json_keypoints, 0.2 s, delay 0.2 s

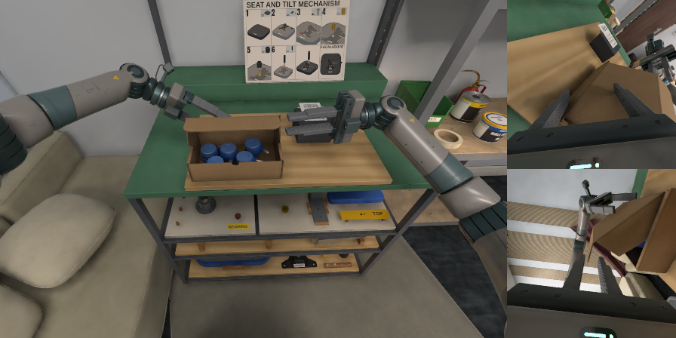R 602 -129 206, -14 99 0, -2 0 -100, 30. L 744 70 113, 0 -82 -57, -49 -50 72, 102. Base. Camera 126 -15 548, 69 -3 -72, -5 -100 -1
{"right": {"points": [617.9, -248.0, 205.2, 602.2, -129.2, 230.9, 601.0, -129.1, 180.6]}, "left": {"points": [744.0, 168.1, 181.7, 713.9, 39.1, 157.2, 773.7, 100.0, 69.4]}, "base": [0.0, 0.0, 0.000]}

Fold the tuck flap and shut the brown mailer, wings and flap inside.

{"right": {"points": [620.4, -246.4, 204.4, 604.6, -127.5, 230.1, 603.5, -127.5, 179.9]}, "left": {"points": [743.8, 167.8, 181.7, 713.4, 39.0, 156.8, 773.6, 99.9, 69.2]}}
